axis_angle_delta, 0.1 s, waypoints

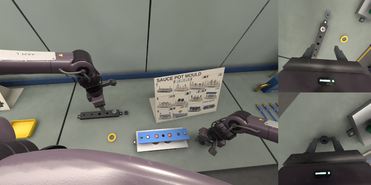R 360 -306 878, 0 0 -100, 25 97 0, 52. L 389 274 1032, 0 0 -100, -85 -53 0, 68. Base. Camera 127 15 1582, 57 13 -81, 21 -98 0

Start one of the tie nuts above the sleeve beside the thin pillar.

right position: 0.0 0.0 -0.2; rotation: 0.47 -0.87 -0.16 0.1; gripper: 1.8
left position: 0.0 0.1 0.0; rotation: -0.20 -0.28 -0.94 0.4
base: 0.1 0.0 0.0
